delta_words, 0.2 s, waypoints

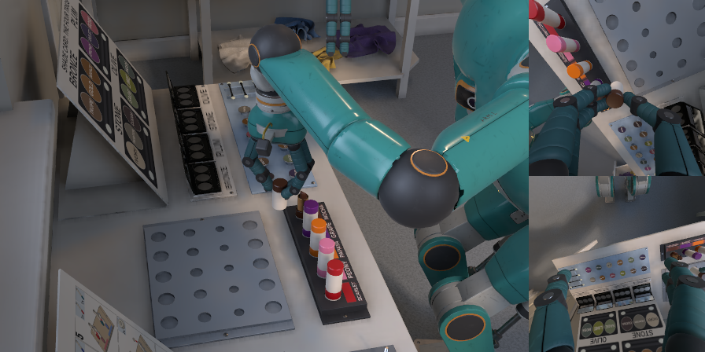R 126 560 1182, 0 100 0, 0 0 -100, 126, tips 0 -75 146, 12 74 147, -12 74 147. L 25 700 910, 4 100 -2, -94 4 33, 15, tips 0 16 145, 12 -16 146, -12 -16 146. Camera 816, 0 60 80, 100 0 0

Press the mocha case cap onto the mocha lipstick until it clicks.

R right 0 L right 28 up 5 away 34 tipaway 0 close 15t500493497i500506498m500505498
